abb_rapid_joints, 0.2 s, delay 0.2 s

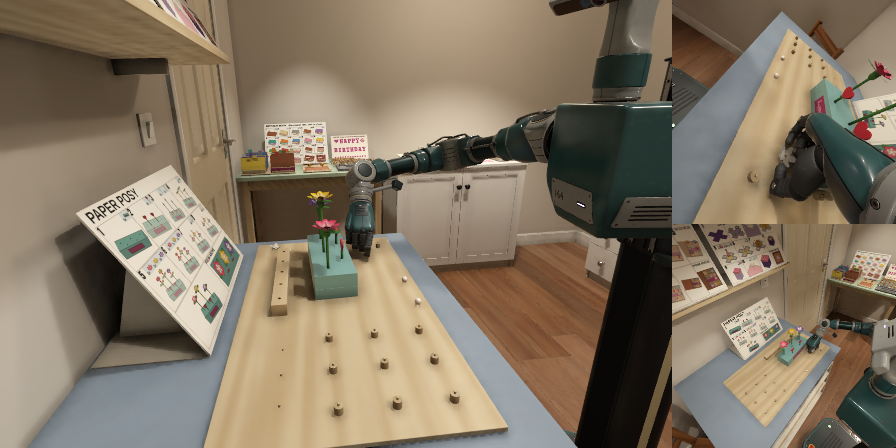R joints 59 64 -68 96 111 -68 -68, 479 -217 8, -1 0 -100, 1 100 0, 19, tips 17 23 106, 17 71 108, 7 43 74, -10 40 66, -21 39 59. Torso joints 615. Base. Camera 490 691 404, 7 -94 -32, -100 -7 -3
MoveAbsJ [59.4,63.8,-68.5,95.8,110.6,-68.4,-67.6], vmax, fine, tool0;
g_MoveTo 19.0;
Set_thumb [16.5,22.9,106.1];
Set_index [16.9,70.5,107.5];
Set_middle [6.5,43.3,74.2];
Set_ring [-9.5,40.0,65.8];
Set_little [-21.0,39.4,59.4];
Set_torso [615.3];
Set_base [0.0,0.0,0.0];

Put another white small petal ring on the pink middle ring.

g_MoveTo 9.9;
Set_thumb [17.5,27.9,106.1];
Set_index [17.9,62.1,107.6];
Set_middle [6.5,43.4,73.6];
Set_ring [-9.6,40.0,65.9];
Set_little [-20.7,39.4,59.5];
